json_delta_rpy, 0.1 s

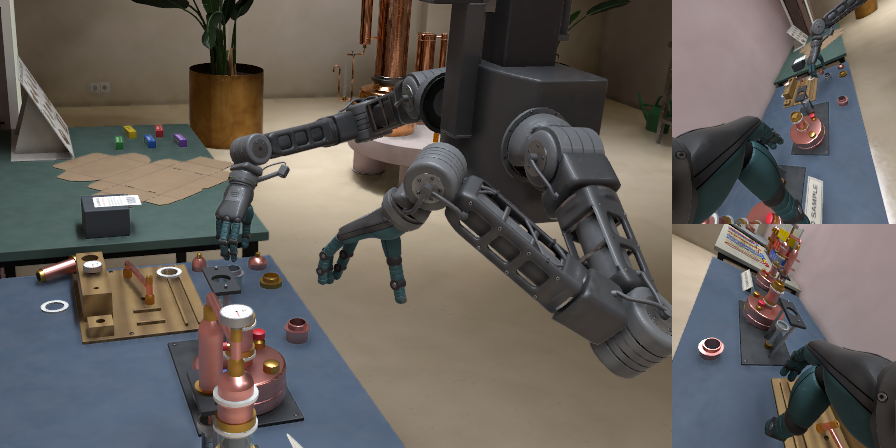R 433 -333 141, 0 1 -100, 60 80 0, 64, tips 15 7 124, 24 86 125, 7 86 125, -10 41 66. L 390 299 332, 0 -1 -100, -58 82 -1, 96, tips 15 12 123, 21 -106 124, 4 -106 125, -13 -107 122. Base. Camera 839 1359 851, -33 -88 -35, -94 33 5

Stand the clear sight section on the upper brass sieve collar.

{"right": {"position": {"x": -2.5, "y": -20.5, "z": -12.7}, "rotation": {"roll": 0.1, "pitch": 0.0, "yaw": 1.1}}}
